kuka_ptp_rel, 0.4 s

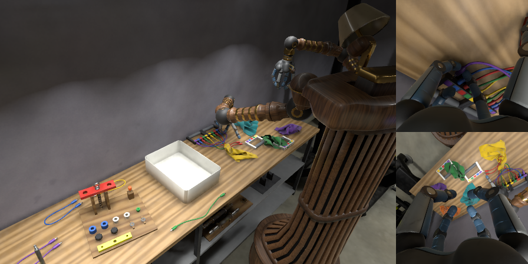R joints 22 105 -76 108 108 -98 54, 546 48 486, 0 0 -100, 81 58 0, 44, tips 0 -32 178, 31 0 179, 0 31 178, -32 0 179. L joints 46 65 -93 76 64 -84 64, 752 330 20, -3 5 -100, -86 -52 0, 163, tips 0 148 155, 16 0 179, 0 -34 132, -13 0 177. Torso joints 399. Base. Camera -899 1093 1170, 80 -26 -54, -28 -96 5

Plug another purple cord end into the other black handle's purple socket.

R: GRIP(43.6)
L: PTP_REL {A1 0.04, A2 -0.06, A3 0.11, A4 -0.26, A5 -0.04, A6 0.25, A7 -0.16}
L: GRIP(163.1)
